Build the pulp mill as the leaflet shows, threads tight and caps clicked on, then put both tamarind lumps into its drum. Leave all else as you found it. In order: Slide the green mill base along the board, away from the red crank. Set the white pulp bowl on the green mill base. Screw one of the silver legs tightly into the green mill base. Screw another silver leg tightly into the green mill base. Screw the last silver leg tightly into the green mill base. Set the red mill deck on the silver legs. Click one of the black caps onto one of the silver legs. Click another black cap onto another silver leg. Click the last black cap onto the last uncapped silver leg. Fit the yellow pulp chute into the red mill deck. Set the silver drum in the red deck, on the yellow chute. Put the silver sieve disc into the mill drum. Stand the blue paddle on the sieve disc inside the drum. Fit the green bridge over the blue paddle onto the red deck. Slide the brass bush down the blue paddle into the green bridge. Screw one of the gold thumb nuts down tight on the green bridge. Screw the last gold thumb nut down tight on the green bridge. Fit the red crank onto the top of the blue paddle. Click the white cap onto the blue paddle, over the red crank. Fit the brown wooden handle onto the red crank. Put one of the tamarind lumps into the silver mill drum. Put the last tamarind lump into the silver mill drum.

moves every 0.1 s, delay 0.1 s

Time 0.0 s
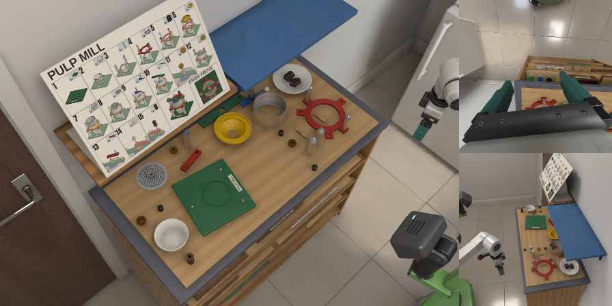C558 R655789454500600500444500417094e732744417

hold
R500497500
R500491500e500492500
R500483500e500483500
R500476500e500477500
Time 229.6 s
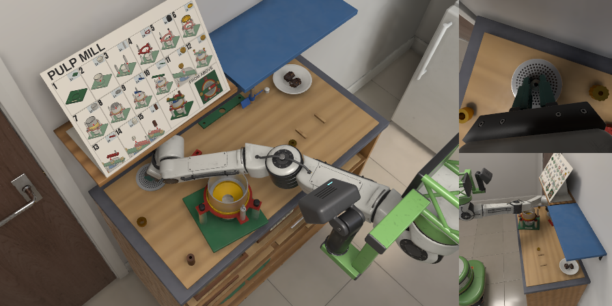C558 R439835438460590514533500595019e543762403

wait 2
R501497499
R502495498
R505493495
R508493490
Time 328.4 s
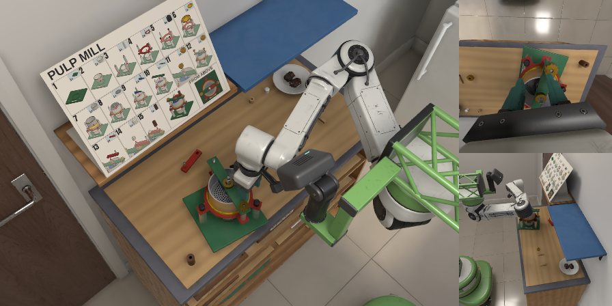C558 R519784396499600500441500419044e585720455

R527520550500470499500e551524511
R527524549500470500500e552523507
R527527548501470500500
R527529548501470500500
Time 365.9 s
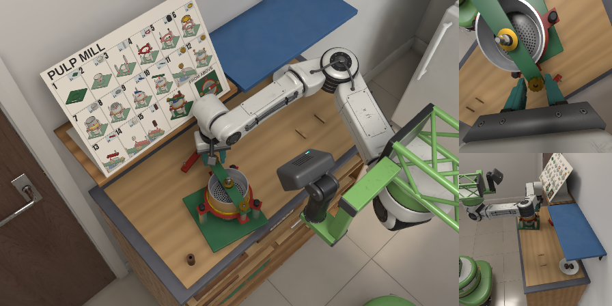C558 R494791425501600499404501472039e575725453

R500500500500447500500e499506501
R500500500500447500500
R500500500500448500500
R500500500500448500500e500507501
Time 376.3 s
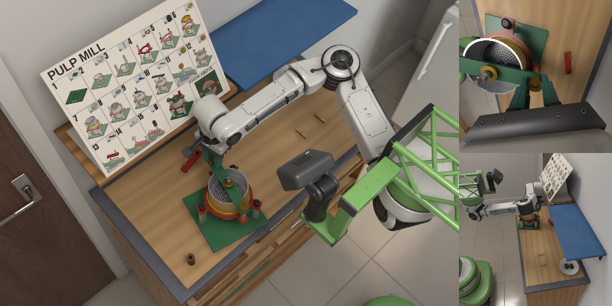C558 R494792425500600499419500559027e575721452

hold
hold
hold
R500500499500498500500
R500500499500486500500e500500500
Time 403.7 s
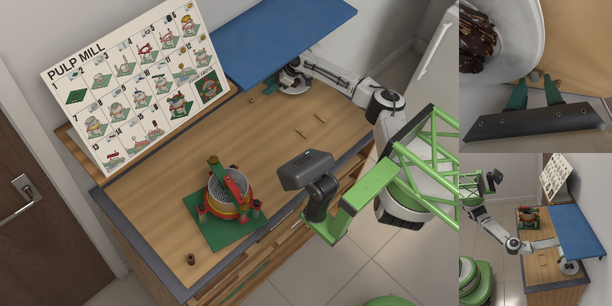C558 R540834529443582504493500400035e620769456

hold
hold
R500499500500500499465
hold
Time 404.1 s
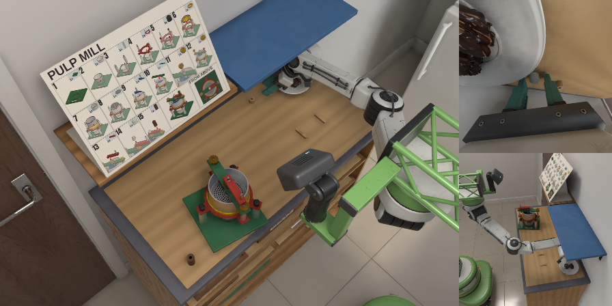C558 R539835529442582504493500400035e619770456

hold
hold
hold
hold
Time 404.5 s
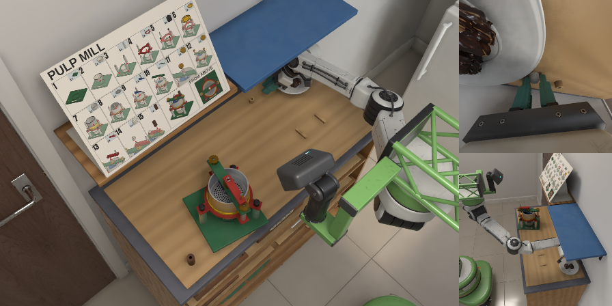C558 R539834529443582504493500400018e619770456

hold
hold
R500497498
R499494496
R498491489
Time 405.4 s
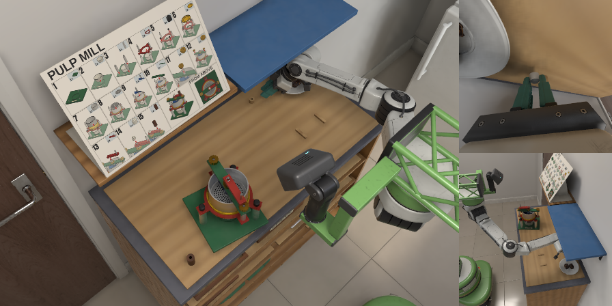C558 R537829519443582504493500400018e627769455

R490480443e530491493
R489479439500498500500
R488479438499497500500
R488479439499494500500
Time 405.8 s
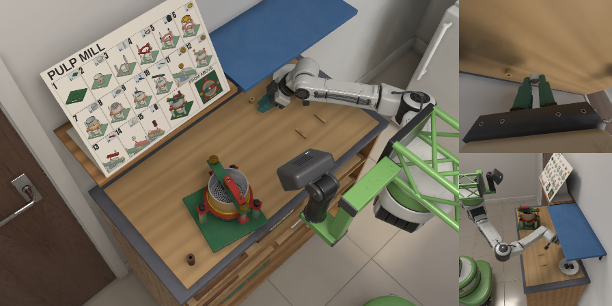C558 R532821495443582504494501400018e640765452

R488477440499490500500e507491499
R486473442500484500500e500482504
R483469444500479500500
R480467444499478500500
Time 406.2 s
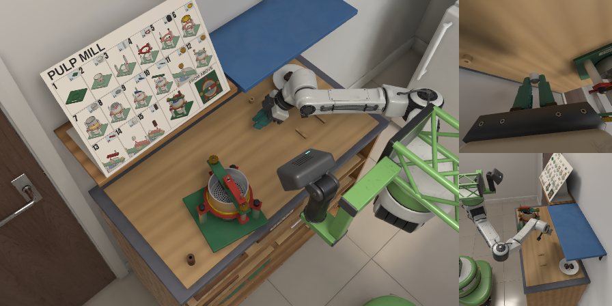C558 R528812473443582497507501400018e644761451

R479466446499479500500
R480467446500481500500e478481510
R480467446500483500500e475479510
R480468446500486500500e473481509
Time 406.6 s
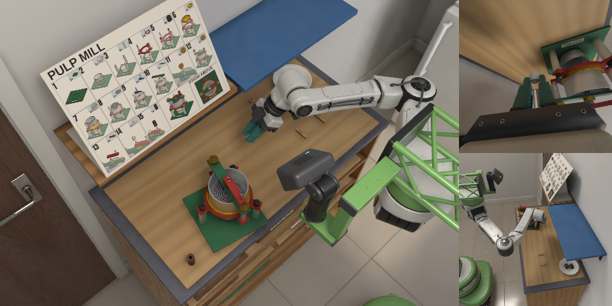C558 R518797447447582478539501408018e636754455

R480469445499487500500e471482509
R481470445499487500500e467481508
R482471445499488500500
R483471448500490501500
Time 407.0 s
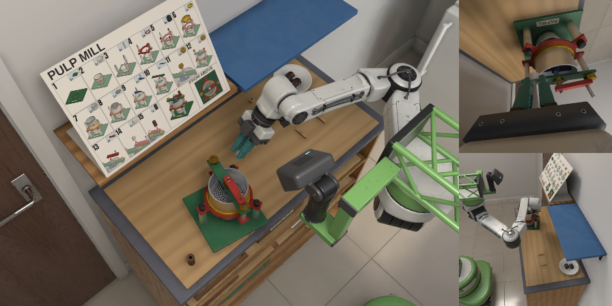C558 R510784425453582469555500417018e624745459

R484476452500491501500e465482502
R487482463499493500500
R492488475499495500500
R496494487
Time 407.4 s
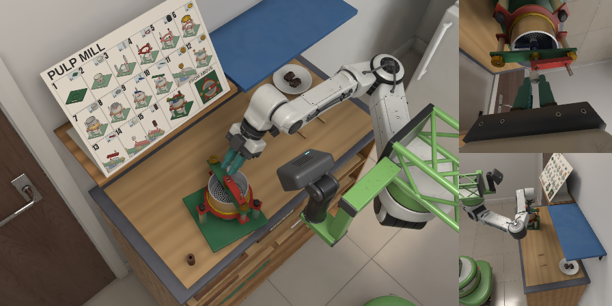C558 R504775407456582463565500424018e609738460

hold
hold
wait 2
R500501500
R500503500
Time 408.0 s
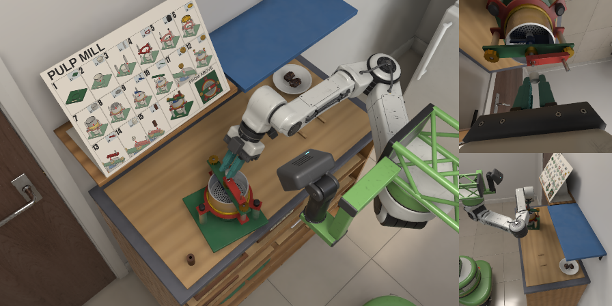C558 R503774405457582462566500425018e607738460

R500505500
R500506500
R500506500501500499500
R500506500
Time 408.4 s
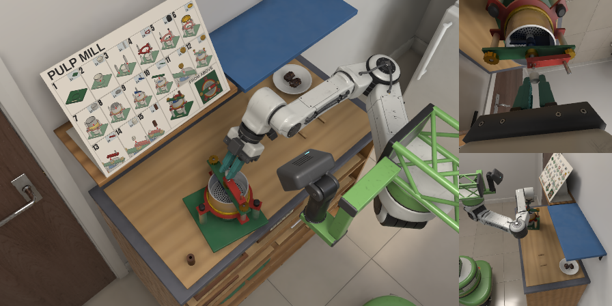C558 R503776405457582462566500425018e607739460

R500505500
R500505500
R500506499
R500506499
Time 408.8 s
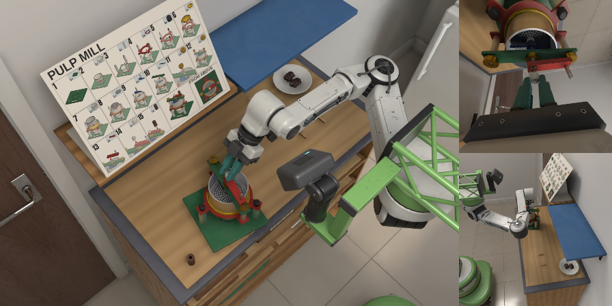C558 R503778405457582463566500425018e606740460

R500505500
R500504500
R500504500
R500502500
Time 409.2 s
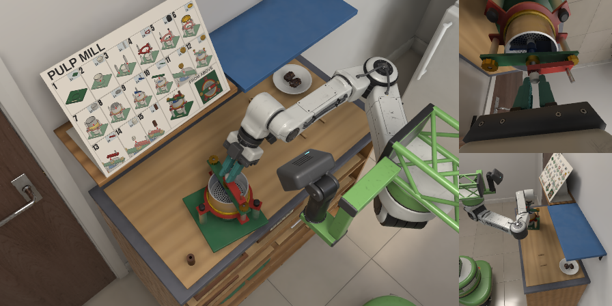C558 R503781405457582463566500425018e606741461

hold
hold
R500501500
R500503500
R500505500
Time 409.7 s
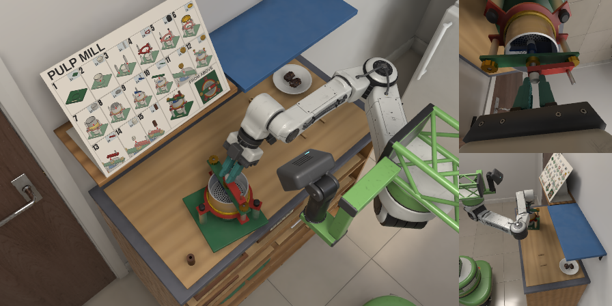C558 R503782405457582463566500425018e606742461

R501507500500500500500
R501510500e501502500
R501512499
R500514499
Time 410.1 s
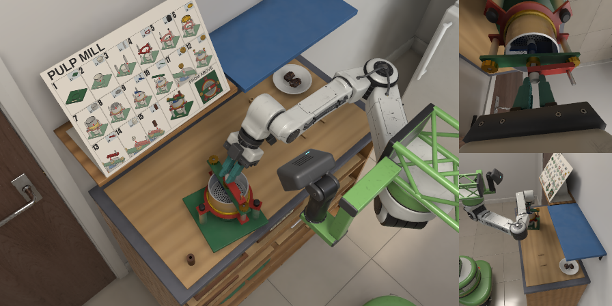C558 R503782405456582463566501425018e607742461

R500516500
R501518500
R501518499
R500500500500500499500
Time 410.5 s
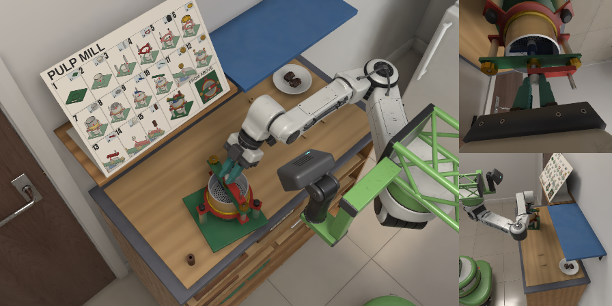C558 R503783405455581462566501424018e608743461

R500500500
hold
hold
R500500499500500500500
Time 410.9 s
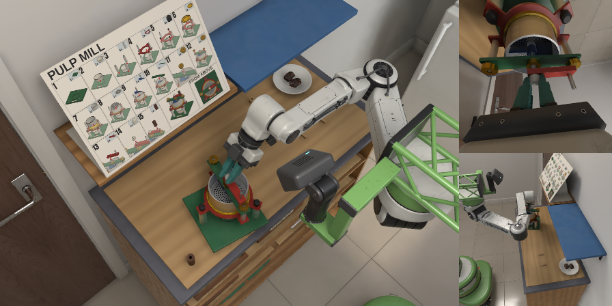C558 R503783405456581462566500424018e607743461

hold
R500500499500500499500
hold
R501499500
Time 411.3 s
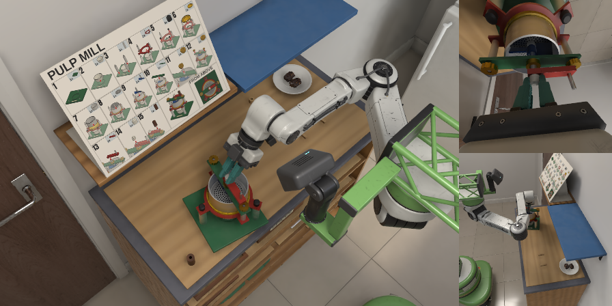C558 R503783405456582463566501424018e607743461

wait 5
R500500500
hold
hold
R500500500500500500511
hold
hold
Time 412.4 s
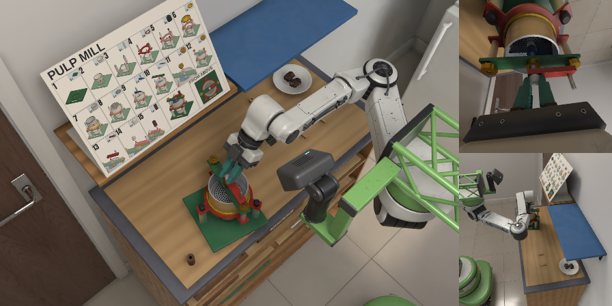C558 R503783405457582463566500424018e607743461

hold
hold
hold
hold
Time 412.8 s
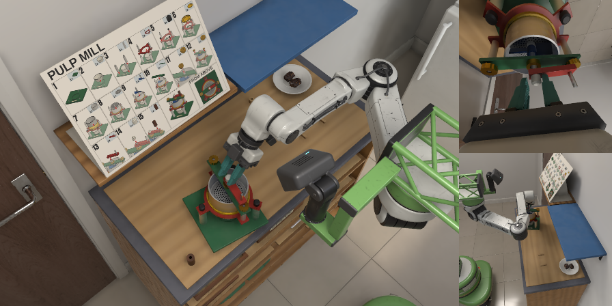C558 R503783405457582463566500424029e607743461

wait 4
R501498500
R502496501
R503494502
R503494503
R504494503
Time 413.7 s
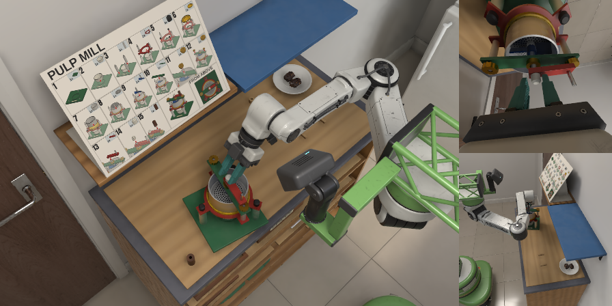C558 R503782405457582463566500424029e608742461

R503494502
R498495498501499499500
R491498491501499499510e484490499
R482502481502498498500
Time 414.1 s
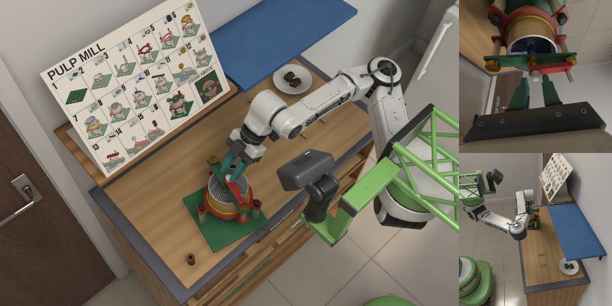C558 R504779406457582463566500425029e608741460

R476505474503496497500
R470510467505494495500
R469517463507492493500e434489485
R472527461511488491500e429488478
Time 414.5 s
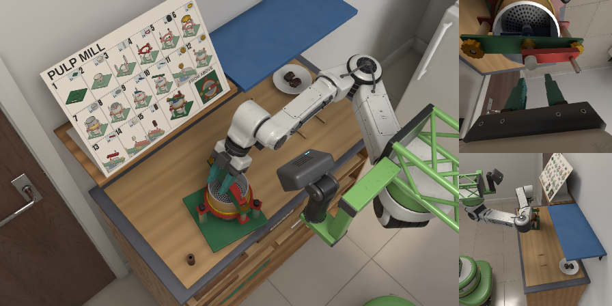C558 R494782396463586464570500428039e591737459

R479536463514485489500e431492473
R486545466515484489500e436497469
R490550470516484490500
R491551471516485492500
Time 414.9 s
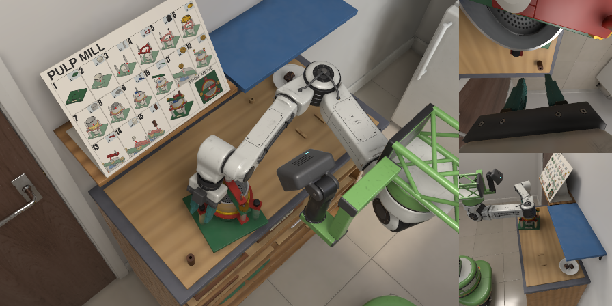C558 R485796381483595475583500444039e562734448

R489549471514486493500
R487544473512489495500e456516461
R487538476510491497500e463513462
R489528481507494498500
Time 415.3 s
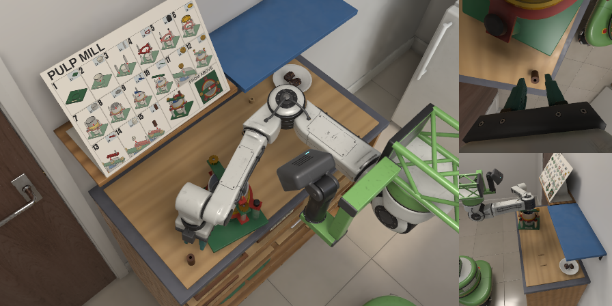C558 R480817369498600493592500462039e540740432

R493519487504497499500
R496507494
hold
hold
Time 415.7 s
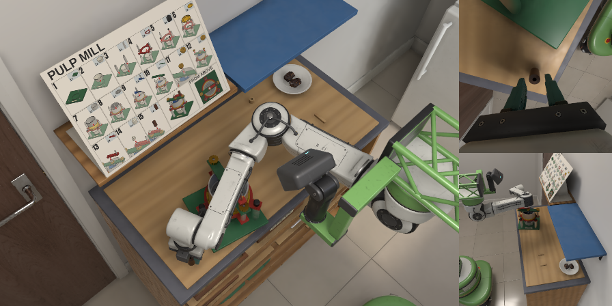C558 R476826363500600501594500467039e533743424

hold
hold
R500506501500499500500
R500512502
R500516502
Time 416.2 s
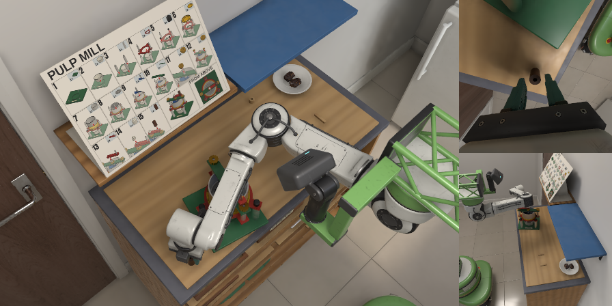C558 R476826363500600501595500467039e533744424

R500515501
R500512500
R500508500
R500503500
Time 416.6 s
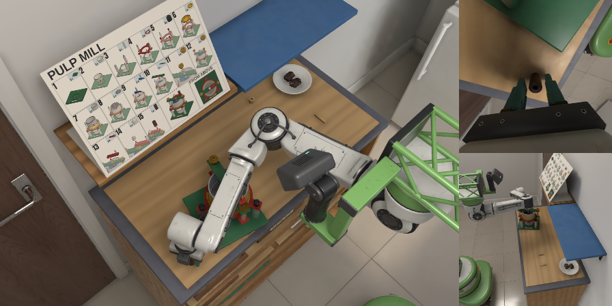C558 R476833364500600500595500468039e532748423

hold
R500499500499500500461
hold
hold
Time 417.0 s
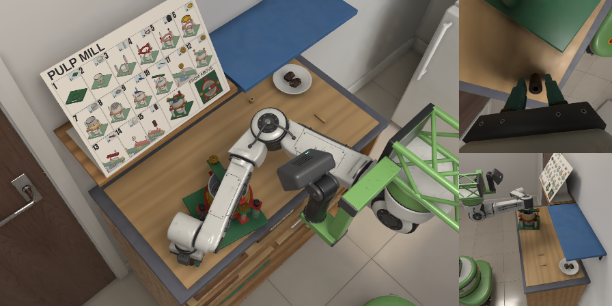C558 R476833364500600500595500468039e533749423

hold
hold
hold
hold
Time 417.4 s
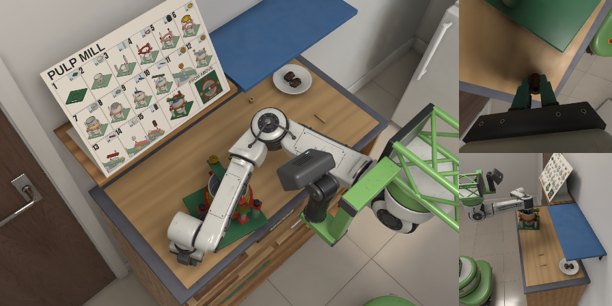C558 R476833364500600500595500468021e533749424

hold
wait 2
R503492502e500491501
R507482504
R514467510
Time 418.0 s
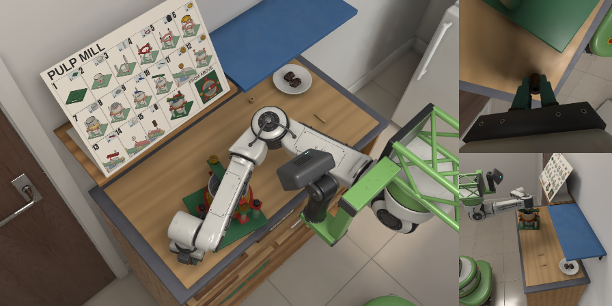C558 R477831364500600500595500468021e533748424

R521457515
R524449517e522466522
R524447517e524463520
R524445516e525462517
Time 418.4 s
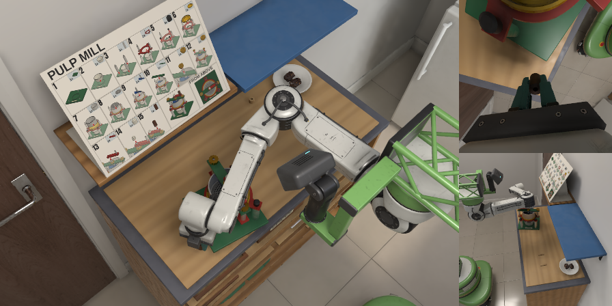C558 R484816369499600500595501468021e540736432

R524444515e527463515
R523444514e527464512
R522445515e528466510
R525448518e532475514
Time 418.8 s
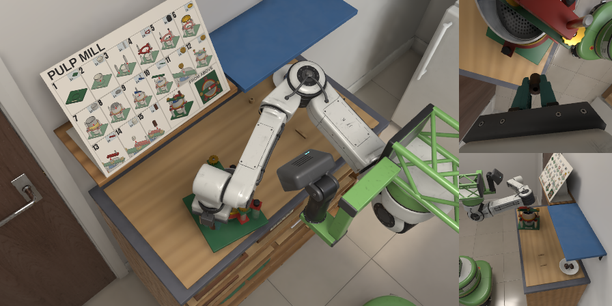C558 R495790376499600500595501468021e552721439

R530453522e534492519
R532461526
R530469526
R524478521
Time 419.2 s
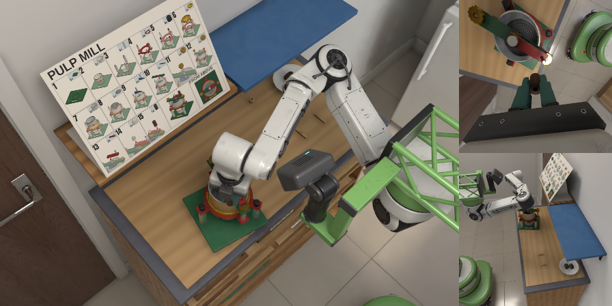C558 R507772386499600500595501468021e566714446

R517486515
R509494508
hold
hold
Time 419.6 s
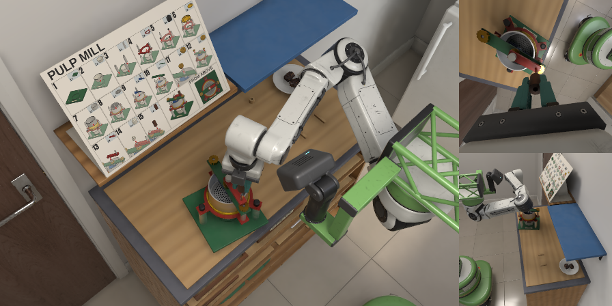C558 R513767391500600500595500468021e576712449

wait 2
R500501499
R501503499501500500500
R501505499501500501500
R501505499501500501500
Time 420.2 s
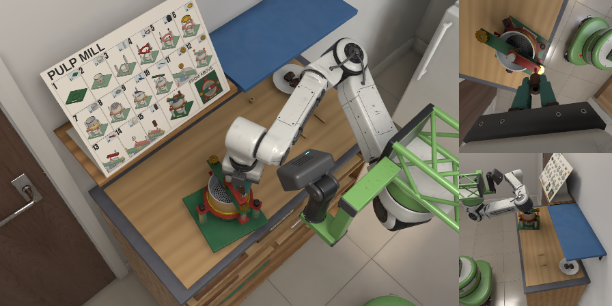C558 R514768391500600500595500468021e576713449

R500505499501500501500
R500505498
R501506499501499501500
R501506499
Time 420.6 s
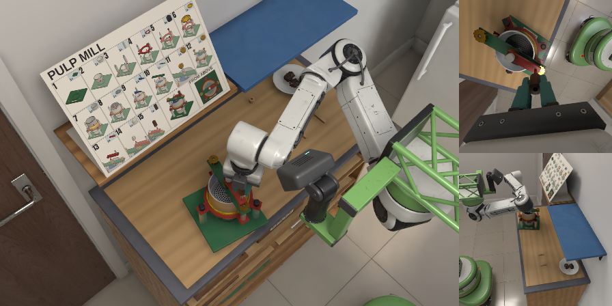C558 R514770390499600502595502468021e576713449

R500505499501500501500
R500505499
R501505499
R501506499500500501500
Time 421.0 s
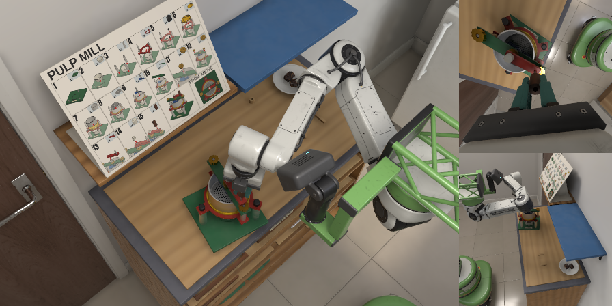C558 R514773390498600503595503468021e575714450

R500506500e501499500
R500505501e501499500
R500505500
R500506500
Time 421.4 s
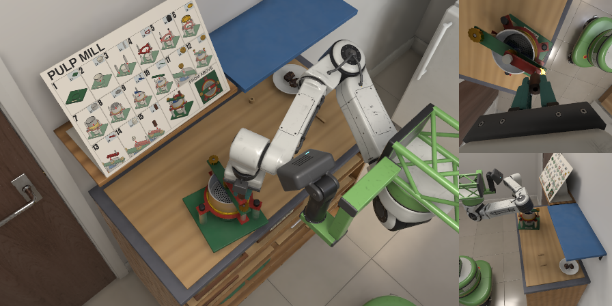C558 R514775390497600503595504468021e575715450

R500506500
R500505500
R500505500
R500506500
